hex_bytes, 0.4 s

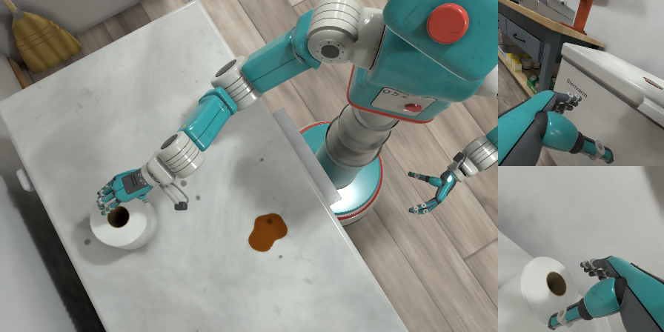R -230 878 132, -35 91 -25, -86 -41 -31, 63, tips 10 -8 81, 14 69 82, 3 70 83, -8 70 80, -19 69 67. L 347 1048 185, -95 31 4, 0 -14 99, 63, tips 10 8 81, 14 -69 82, 3 -70 83, -8 -70 80, -19 -69 68. Camera 1865, -1 97 23, 100 1 0

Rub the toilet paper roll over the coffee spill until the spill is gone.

7969EB9178377DFAC8000800800800800800800800800800800800800800800800800800800800800800000800800800800800800800800800800800800800800800
